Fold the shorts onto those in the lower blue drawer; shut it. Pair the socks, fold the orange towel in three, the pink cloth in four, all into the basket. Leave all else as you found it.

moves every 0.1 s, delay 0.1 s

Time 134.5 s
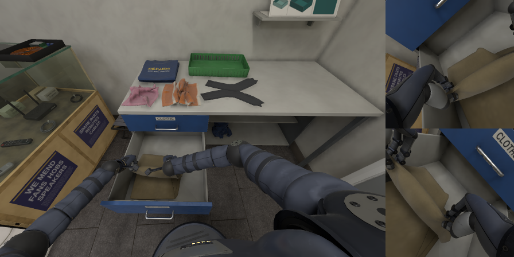C549 R466692347498600496476503597002t519533624i522551626m504549624r488547621l473549610e543603318 L416692348504600496497497400003t520468624i521449626m507451626r487453622l472451609e396612254 E486549

R500505494498500500500 L500504493499499500500
R500508490497501500500 L500507490498499500500
R500510488497501500500 L500509488497500501500
R499511486497501499500 L500512486496500501500
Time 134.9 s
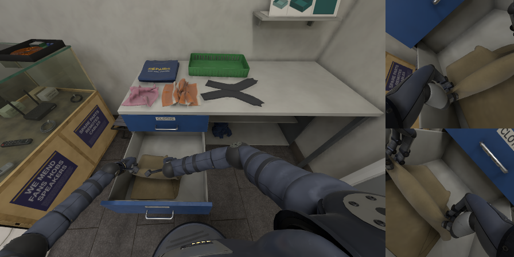C549 R466696342499600492477508597002t519533624i522551626m504549624r488547621l473549610e542605316 L416696343503600493497493400003t520468624i521449626m507451626r487453622l472451609e396613252 E486549

R499512485496501499500 L500513485496500500500
R499513485496502500500 L500513485496500500500
R500514486496502500500e494505493 L499513486496499500500
R499514486496501499500e493504494 L500514486496499500500
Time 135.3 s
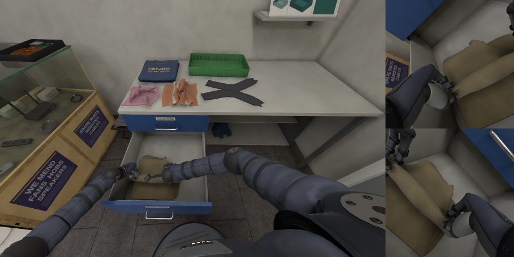C549 R465702337499599487480513597002t519533624i522551626m504549624r488547621l473549610e540608313 L416701338503599488498488401003t520468624i521449626m507451626r487453622l472451609e397614250 E486549

R499514486496501499500e493506493 L500514486496500500500
R500514486496501499500e494507491 L500514486496500500500
R500514487496501499500e494506491 L500514487496500500500
R499515486496501500500e493506490 L500515487496500500500
